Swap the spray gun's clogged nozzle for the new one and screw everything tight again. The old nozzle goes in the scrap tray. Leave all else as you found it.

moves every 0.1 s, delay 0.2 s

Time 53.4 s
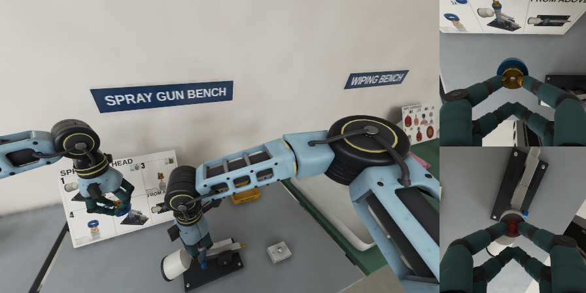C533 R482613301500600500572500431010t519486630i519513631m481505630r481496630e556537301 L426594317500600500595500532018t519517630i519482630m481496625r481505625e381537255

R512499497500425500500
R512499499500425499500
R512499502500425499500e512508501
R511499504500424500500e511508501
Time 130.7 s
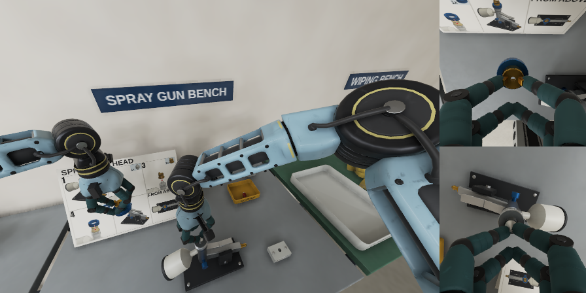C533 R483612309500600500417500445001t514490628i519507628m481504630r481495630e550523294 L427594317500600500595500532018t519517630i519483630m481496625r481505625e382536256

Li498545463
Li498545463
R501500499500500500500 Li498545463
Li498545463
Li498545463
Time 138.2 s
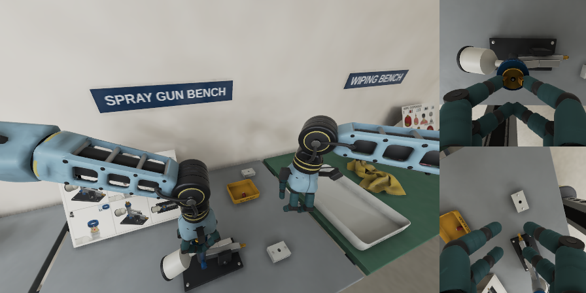C533 R550594320499600500493500400026t519479631i519521631m481521631r481479631e610533272 L486608300500600500595500532018t519518630i519483630m481495625r481505625e417524283

Lt500504500i500497500m500496500r500503500
Lt500511500i500491500m500486502r500513502
Lt500513500i500487500m500482504r500518504
L499500501500494500500t500507500i500492500m500482504r500517504
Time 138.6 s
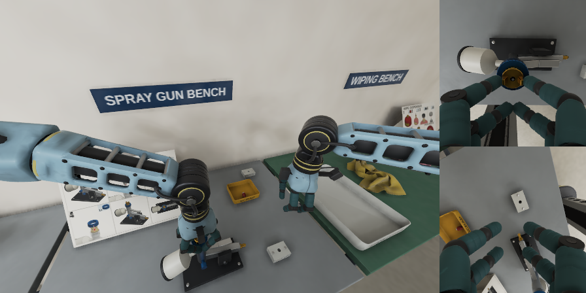C533 R550594320499600500493500400026t519479631i519521631m481521631r481479631e610533272 L486608300500600500595500532026t519521630i519479631m481492626r481509626e417524283

L497501506500482500500m500488502r500512502
L496502509500469500500m500492501r500507501
L496503509500458500500r500504501
L496505507500451501500m500497501r500503501
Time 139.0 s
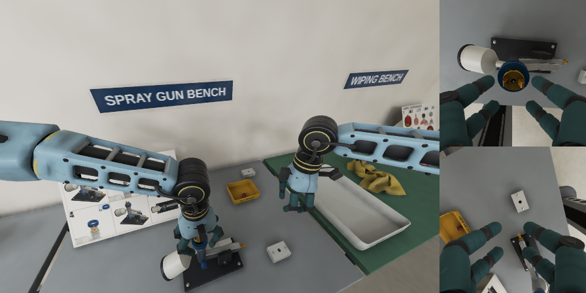C533 R550594320499600500493500400026t519479631i519521631m481521631r481479631e610533272 L486608302500600500591500542045t519531631i519470631m481473630r481527630e417524283

L497506505500448501500e510490497
L498507503501447501500
L499507502501447500500
L499508500501448500500
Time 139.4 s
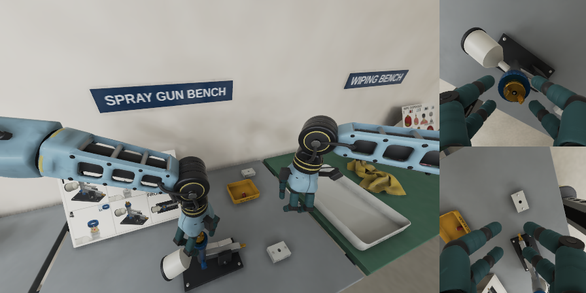C533 R550594320500600500493500400026t519479631i519521631m481521631r481479631e610533272 L485610304500600500556501583044t519531631i519470631m481469631r481530631e419522283

L499510500500451500500
L499509499500461500500
L499506499500476500500
hold
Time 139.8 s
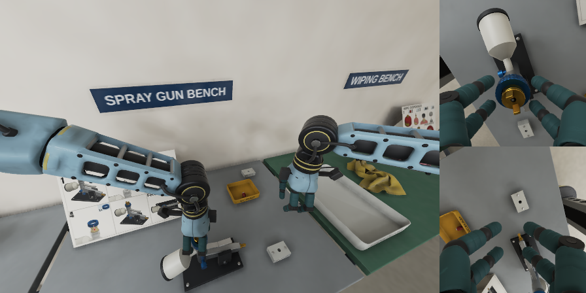C533 R550594320500600500493500400026t519479631i519521631m481521631r481479631e610533272 L485613305500600500500500600044t519530631i519470631m481469631r481530631e423519282

hold
hold
hold
L499499499t500489501i500511501m500512500r500488500
hold
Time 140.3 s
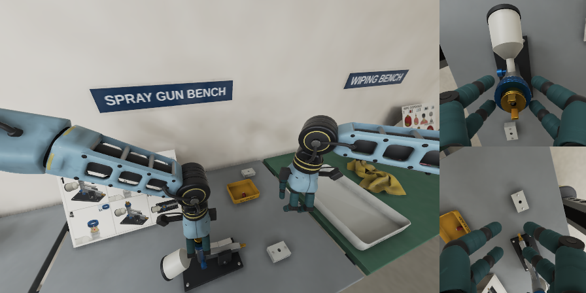C533 R550594320499600500493500400026t519479631i519521631m481521631r481479631e610533272 L485614305500600500485500599044t519531631i519470631m481469631r481530631e424518282

Lt500495500i500505500m500505500r500495500
Lt500490497i500516495m500516495r500484495
Lt500478490i500534483m500534483r500466483
Lt500468482i500546469m500546468r500454468
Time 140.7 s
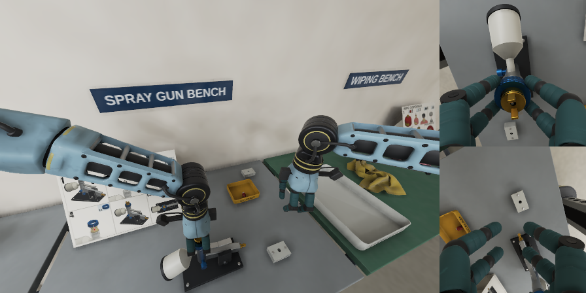C533 R550594320499600500493500400026t519479631i519521631m481521631r481479631e610533272 L485614305500600500486500599029t519522631i519477632m481477631r481522632e424518281

L499499499500503500500i500544469
L499499499500510500500t499472484m500544469
L499500499500521500500i500544469r500456468
L499501498500533500500i500544468m500544468
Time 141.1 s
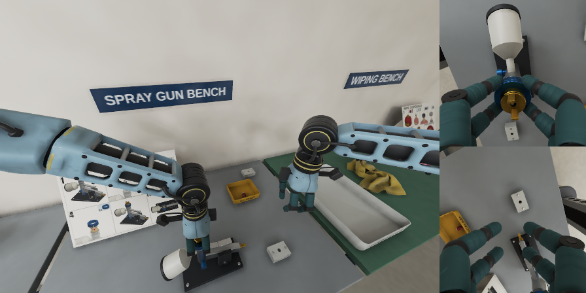C533 R550594320499600500493500400026t519479631i519521631m481521631r481479631e610533272 L485614305500600500487500599020t520517629i519481630m481481630r481519630e424518281

L499501498500546500500e493511506
L499500499500556499500
L499500499500563499500
L499500499500565499500
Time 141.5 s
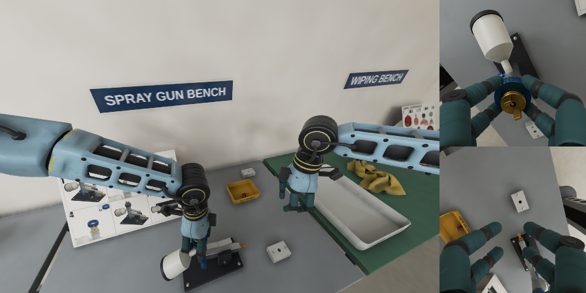C533 R550594320499600500493500400026t519479631i519521631m481521631r481479631e610533272 L485614305500600500518500598020t520517629i519481630m481481630r481519630e422521283

L499500499501566500500e492514506
L499500499501567500500
L499500499501567500500
L499500499500567500500
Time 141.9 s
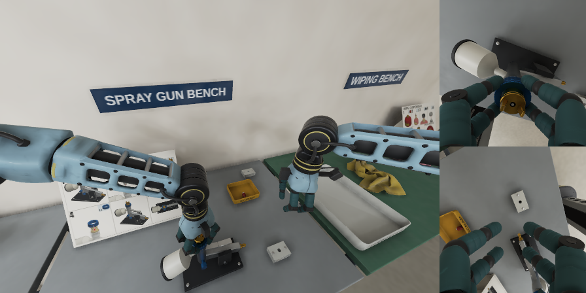C533 R550594320499600500493500400026t519479631i519521631m481521631r481479631e610533272 L485615305500600500585500553020t520517629i519481630m481481630r481519630e419526285

L499500499500567499500t498473486r501456468e494513503
L499500499500567499500
L499500499500567499500
L499500499500567500500
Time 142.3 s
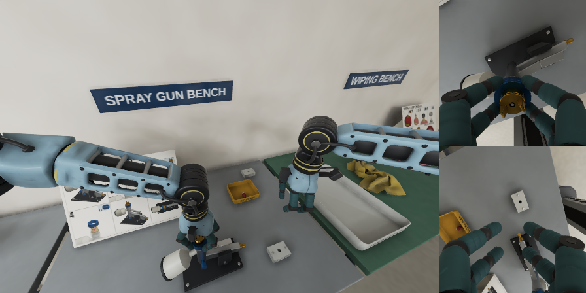C533 R550594320499600500493500400026t519479631i519521631m481521631r481479631e610533272 L485614305500600500598500479020t520517629i519481630m481481630r481519630e416530287

L499500499500567500500e495510503
L499500499500567500500
L499500499500567500500
L499500499500567500500
